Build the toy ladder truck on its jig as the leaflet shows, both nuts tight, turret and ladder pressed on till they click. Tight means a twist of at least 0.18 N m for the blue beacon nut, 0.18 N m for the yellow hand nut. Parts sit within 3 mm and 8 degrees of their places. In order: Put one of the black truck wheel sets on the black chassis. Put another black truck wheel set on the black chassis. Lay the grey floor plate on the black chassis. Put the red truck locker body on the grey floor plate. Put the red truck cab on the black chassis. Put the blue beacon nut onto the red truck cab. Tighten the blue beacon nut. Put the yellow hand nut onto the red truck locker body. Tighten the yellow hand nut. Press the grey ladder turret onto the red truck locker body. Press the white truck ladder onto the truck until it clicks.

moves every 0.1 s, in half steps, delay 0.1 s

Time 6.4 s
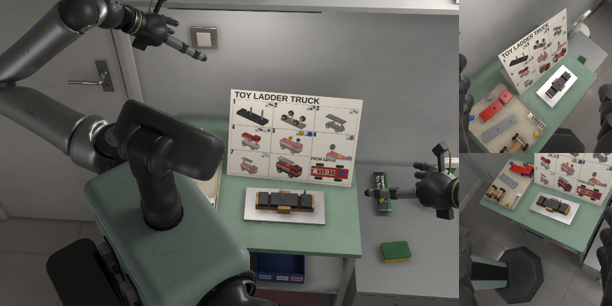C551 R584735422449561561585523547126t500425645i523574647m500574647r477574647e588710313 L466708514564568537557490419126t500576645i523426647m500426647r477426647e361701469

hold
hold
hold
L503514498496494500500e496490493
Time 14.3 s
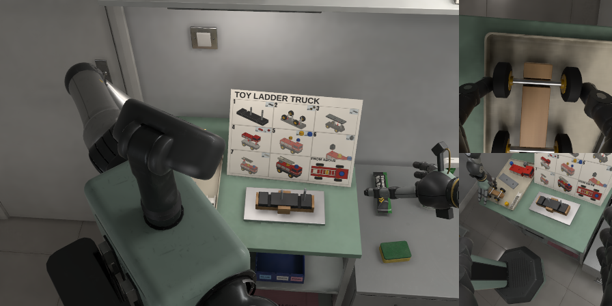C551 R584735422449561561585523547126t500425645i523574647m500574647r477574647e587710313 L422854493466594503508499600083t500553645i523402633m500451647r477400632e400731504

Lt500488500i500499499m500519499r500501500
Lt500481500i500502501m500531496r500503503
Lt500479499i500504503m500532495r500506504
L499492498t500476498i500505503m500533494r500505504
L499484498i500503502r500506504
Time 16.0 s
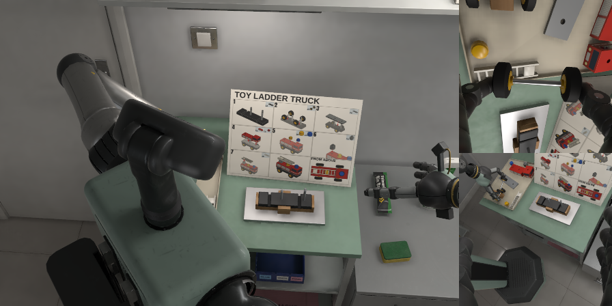C551 R584735422449561561585523547126t500425645i523574647m500574647r477574647e587710313 L467828493515592536504463593079t500551645i523416643m500454647r477421645e401728505

L629492500499506479500
L628494501497504480500
L622496499494504483500e568544507
L624500498489504486500
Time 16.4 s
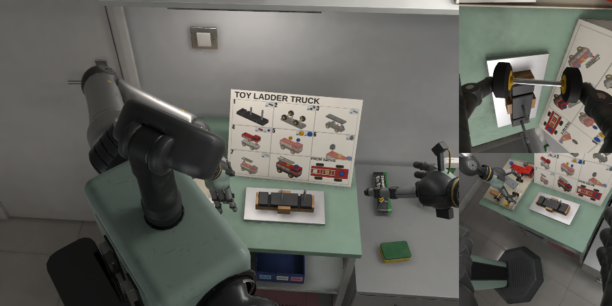C551 R584735422449561561585523547126t500425645i523574647m500574647r477574647e587710313 L496828493529589534502464593079t500551645i523416643m500454647r477422645e414740508

L620504500483506492500
L619510501476506496500
L614516502472506501500
L610520502471506502500
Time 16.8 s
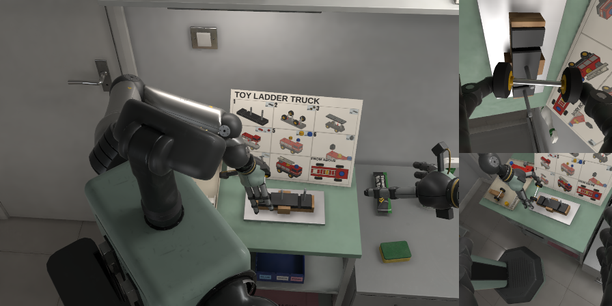C551 R584735422449561561585523547126t500425645i523574647m500574647r477574647e587710313 L526830494535592516505481598079t500551645i523416643m500454647r477422645e432748507

L597526501472506501500
L575532500477504500500
L548538498486502500500
L526536500493502500500
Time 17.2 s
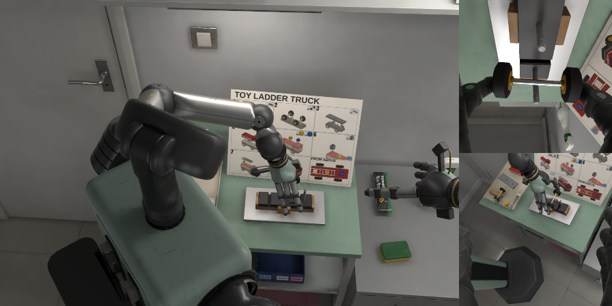C551 R584735422449561561585523547126t500425645i523574647m500574647r477574647e587710312 L542837494534594500508497600079t500551645i523416643m500454647r477422645e447754504

L509530499
L500520500
L497510499
hold
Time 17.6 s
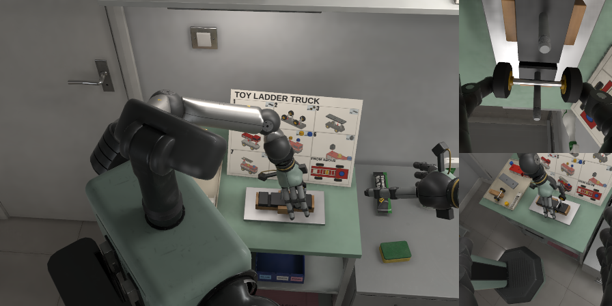C551 R584735422449561561585523547126t500425645i523574647m500574647r477574647e587710312 L545843494534594498508499600079t500551645i523416643m500454647r477422645e449756503

hold
hold
L499504498499498498500
L499512498497498499500
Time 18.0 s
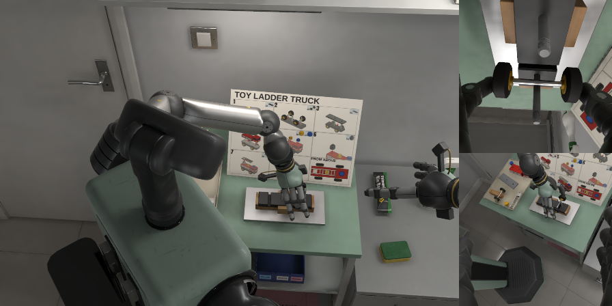C551 R584735422449561561585523547126t500425645i523574647m500574647r477574647e587710312 L545844494535594498508499600079t500551645i523416643m500454647r477422645e449756503

L497520499
L498526501
L499526498
L499520498499498498500
